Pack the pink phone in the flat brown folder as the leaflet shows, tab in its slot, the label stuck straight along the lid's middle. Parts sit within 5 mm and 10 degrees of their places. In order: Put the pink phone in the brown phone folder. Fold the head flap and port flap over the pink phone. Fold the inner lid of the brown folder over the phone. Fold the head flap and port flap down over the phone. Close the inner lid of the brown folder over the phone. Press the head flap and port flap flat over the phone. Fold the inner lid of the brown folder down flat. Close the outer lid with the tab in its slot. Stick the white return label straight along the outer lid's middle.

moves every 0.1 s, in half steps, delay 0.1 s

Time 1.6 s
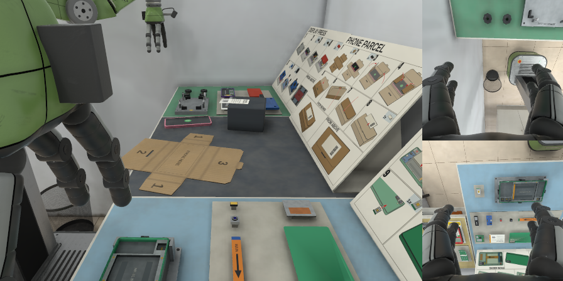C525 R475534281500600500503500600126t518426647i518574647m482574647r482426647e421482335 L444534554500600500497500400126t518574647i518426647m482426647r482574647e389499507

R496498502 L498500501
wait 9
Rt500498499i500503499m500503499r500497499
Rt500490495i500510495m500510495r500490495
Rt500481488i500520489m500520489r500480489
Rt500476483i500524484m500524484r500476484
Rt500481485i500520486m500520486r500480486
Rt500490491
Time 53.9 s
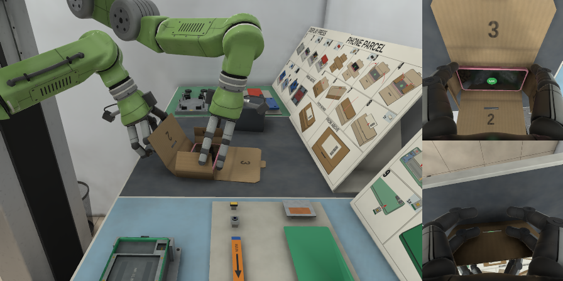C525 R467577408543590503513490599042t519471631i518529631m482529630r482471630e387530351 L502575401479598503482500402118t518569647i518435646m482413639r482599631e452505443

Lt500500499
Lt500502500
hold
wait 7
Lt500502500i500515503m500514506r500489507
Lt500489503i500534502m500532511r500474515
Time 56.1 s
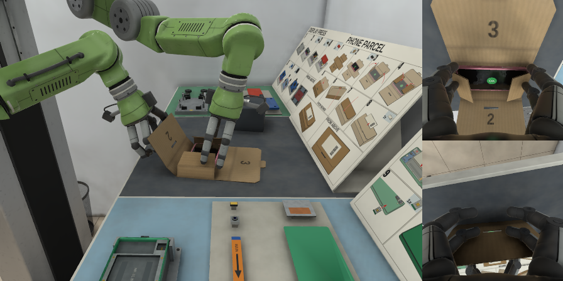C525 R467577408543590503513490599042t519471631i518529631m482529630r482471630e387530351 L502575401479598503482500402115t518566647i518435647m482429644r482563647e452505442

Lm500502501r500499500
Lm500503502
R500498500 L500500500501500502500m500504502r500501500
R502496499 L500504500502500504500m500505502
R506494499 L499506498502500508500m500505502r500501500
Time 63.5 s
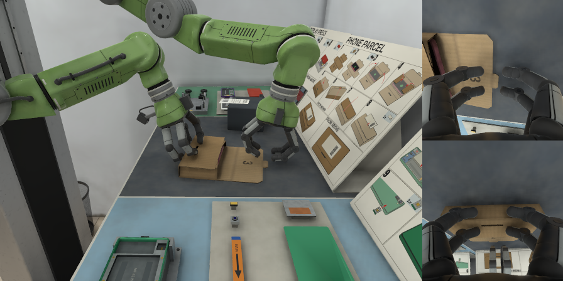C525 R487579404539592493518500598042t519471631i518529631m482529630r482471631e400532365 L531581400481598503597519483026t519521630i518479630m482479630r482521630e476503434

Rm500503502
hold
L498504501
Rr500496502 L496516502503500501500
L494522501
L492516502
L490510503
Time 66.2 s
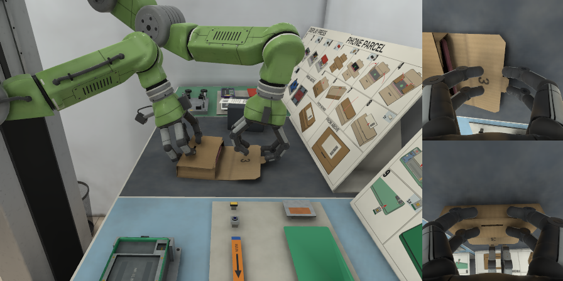C525 R486579405539592493517500599042t519471631i518529631m482529630r482470630e399532365 L525579401483598503597518484026t519521630i518479630m482479630r482529633e469508437

L514506497r500480489
L502504499r500488493
Lr500494498
Rm500502502 Lr500509507
Lr500516509
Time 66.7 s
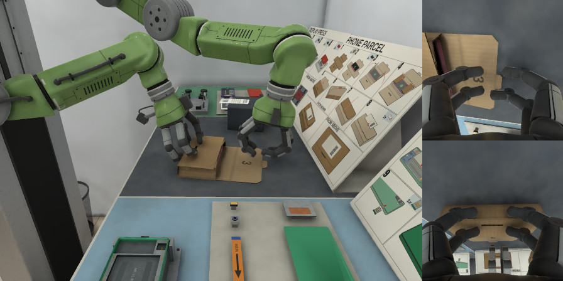C525 R487579404539592493517500598042t519471631i518529631m482529631r482470631e400532365 L529580401481598504597519483026t519521630i518479630m482479630r482504621e474504435

Ri500500499 Lr500515508
Rr500498502 Lr500510504
L502500499
hold
Ri500500501
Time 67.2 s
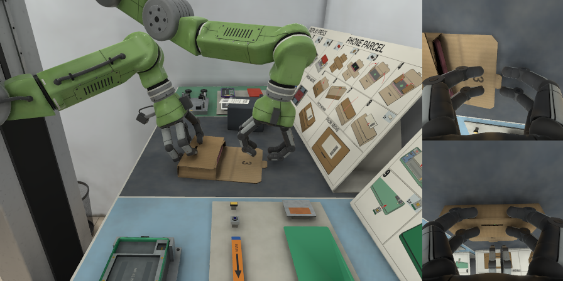C525 R487579404539592493518500598042t519471631i518529630m482529631r482470631e400532365 L529580401481598504597519483026t519521630i518479630m482479630r482520630e474504435

hold
L499500503
Rr500499502 L503510501
L504520500497500499500
L502522499
L496518502
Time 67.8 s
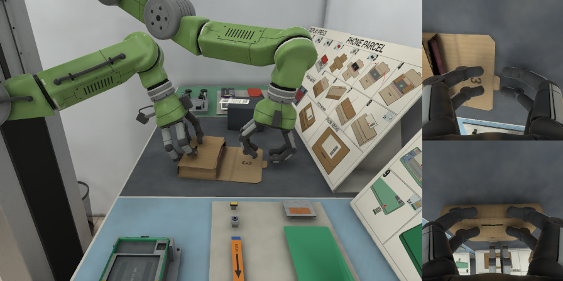C525 R487579404539592493518500598042t519471631i518529630m482529631r482470631e400532365 L530582400481598503597519483026t519521630i518479630m482479630r482521630e476504434

Rt499500500 L490510503
L486504503
L481502503
L483502502
Rr500499502 L486502503
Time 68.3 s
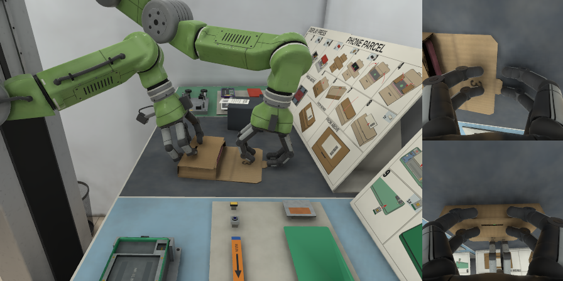C525 R487579404539592493518500598042t518471630i518529631m482529631r482470631e400532365 L528584401482598503597518483026t519521630i518479630m482479630r482523631e473506435

Rt500501500 Lr500496500
L490500503r500494499
L492496502r500493499
L492492502r500491498
L494490501r500489497
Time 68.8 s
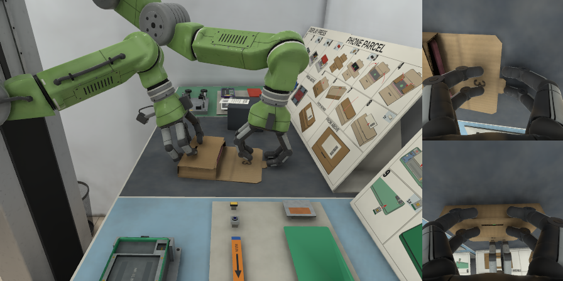C525 R487579404539592493518500598042t518471630i518529631m482530631r482471631e400532365 L527583401482598503597518483026t519521630i518479630m482479630r482527632e472507436

Rt501501500m500501501 L494492501
L492496502r500487496
Lr500486495
Rt500499500i500501500
L492502502r500485494
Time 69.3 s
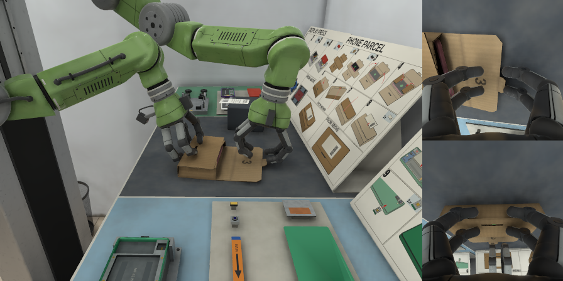C525 R487579404539592493518500598041t519472630i518529631m482529631r482471631e400532365 L527581401482598503597518483026t519521630i518479630m482479630r482527633e471507436

Rr500499501
Lr500503501
Lr500507503
Rm500501501 L505498504r500508503
L511496512502502499500
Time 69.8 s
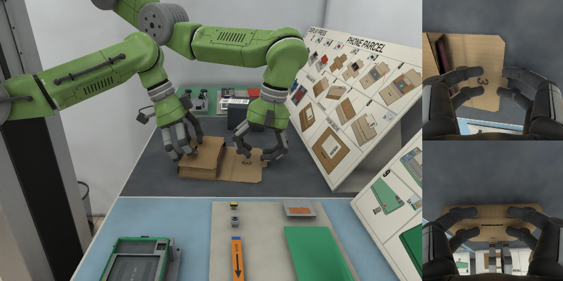C525 R487579404539592493518500598043t519471630i518529630m482529631r482470630e400532365 L526582401481598503597519483026t519521630i518479630m482479630r482518630e471507436

Rr500500502 L520496523501502497500
L521502534
L516510534
Ri500500501 L505516522
L495514507
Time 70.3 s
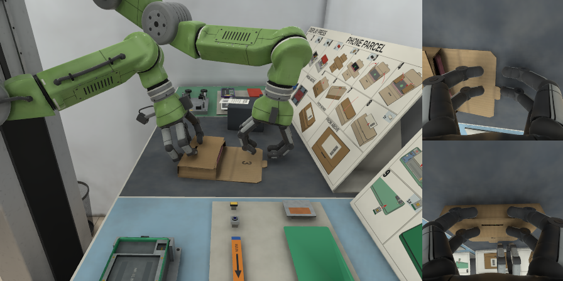C525 R487579404539592493518500598043t519471630i518529630m482530631r482471631e400532365 L530583408482598503597518482026t519521630i518479630m482479630r482521630e473507439

L489510501
L488506502
Rm500500501r500500501 L484504504
L481502503
L481502503
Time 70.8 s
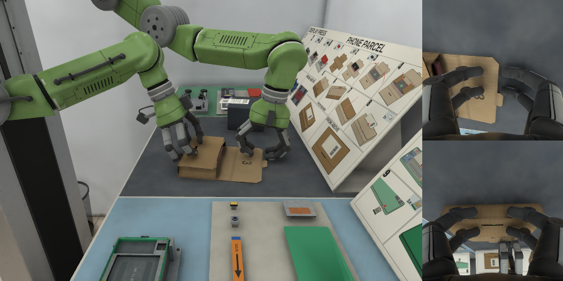C525 R487579404539592493518500598043t519471630i518529631m482530631r482471631e400532365 L528584408483599503597517482026t519521630i518479630m482479630r482521630e470510440

L486502503
L488502502
L489500501
L492496502
L492490502t499497499r500497499
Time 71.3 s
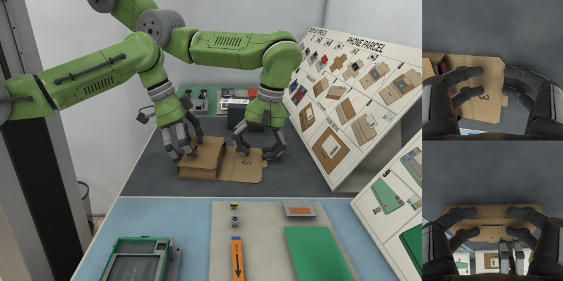C525 R487579404539592493517500598042t519471630i518529631m482529631r482470631e400532365 L526584409483599503597517482029t519524632i518479630m482479630r482524631e468511441

L492482502t499496499r500496499
Ri500501501 L491476500t499495498r500495499
L489470501t500494498
L483468502t500494498r500494499
L479468503r500494498
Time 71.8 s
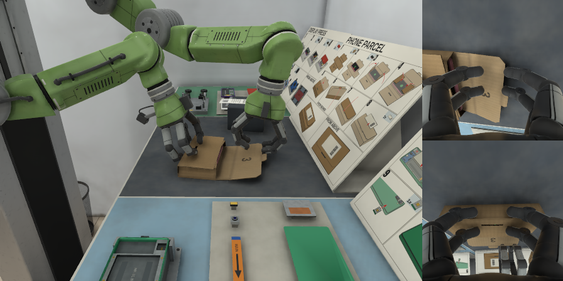C525 R487579404539592493517500598042t519471630i518529631m482529631r482470631e400532365 L526579409483599503597517482029t518524632i518479630m482479630r482523631e467511441

Rr500501501 L475472504501500502500t500494497
L472474504
L471478505
L472484504t501496499r500496499
L495484498t501501501r500499500
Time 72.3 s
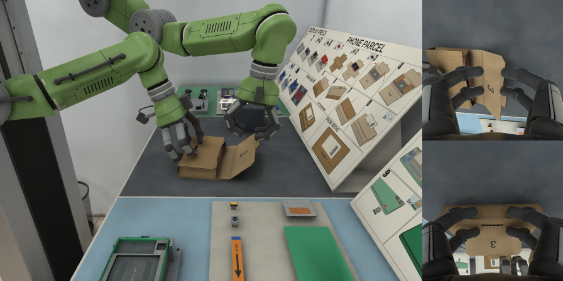C525 R487579404539592493517500598042t519471630i518529631m482529631r482470631e400532365 L521571410484599503597517482023t518518629i518479630m482479630r482519630e463511443

L522486486t501503502r500503501
L547500470500500504500t500504501
L561522453502500508500
L556542452503500510500t500501500
L535552467501500511500
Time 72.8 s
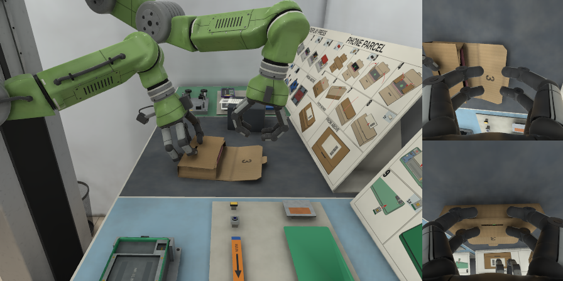C525 R487579404539592493517500598042t519471630i518529631m482529631r482470631e400532365 L529572403479598505596522482026t518521630i518479630m482479630r482521630e477501434

L513546486499500507500
Rr500501501 L504524498
Rm500499500 L500508500
hold
L500500500
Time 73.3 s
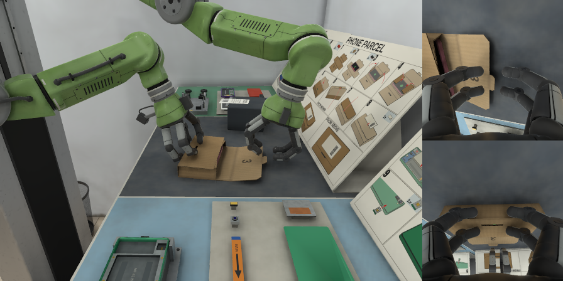C525 R487579404539592493517500598043t519471630i518529631m482529631r482471631e400532365 L532579400474596505595527482026t519521630i518479630m482479630r482521631e483495431

hold
hold
L495510503499500498500
L490522503500500496500
L484524504500500496500
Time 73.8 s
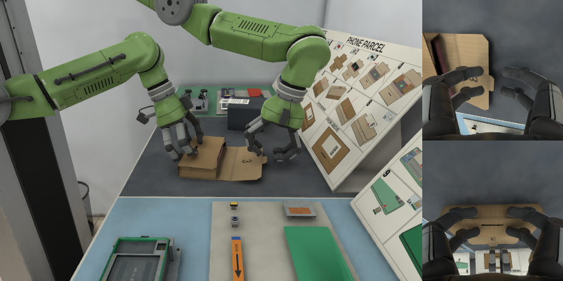C525 R487579404539592493517500598043t519471630i518529631m482529630r482471631e400532365 L531581400475597505595525482026t519521630i518479630m482479630r482521631e482496431

L484514504500500496500
L482506505
L482502505499500498500
L486502503498500492500
L489502501497500486500
